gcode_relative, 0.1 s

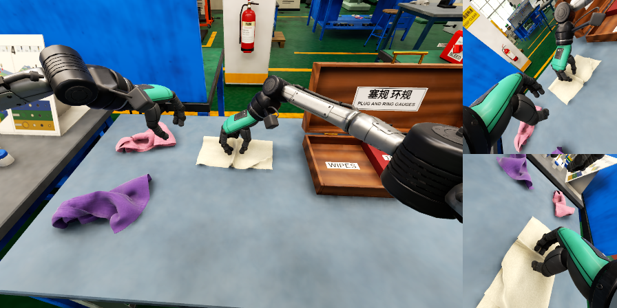R 608 31 16, 0 0 -100, 3 100 0, 20, tips 14 27 125, 24 63 125, 6 61 125, -10 40 66, -21 39 60. L 527 178 154, 16 -7 -98, -89 41 -18, 34, tips 15 -22 124, 24 -71 125, 6 -72 125, -10 -40 66, -21 -39 59. Base. Head 4 36. Camera 148 6 443, 72 6 -70, 7 -100 -1

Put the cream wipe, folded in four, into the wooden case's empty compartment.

T1 G91 G1 X0.0 Y0.0 Z0.0 A0.0 B0.0 C0.0 S10.1
T1 M100 (thumb) 0.1 1.3 -1.0
T1 M100 (index) 0.0 -1.2 0.0
T1 M100 (middle) 0.0 -1.6 0.0
T2 G91 G1 X0.0 Y0.0 Z0.0 A0.0 B0.0 C0.0 S34.5
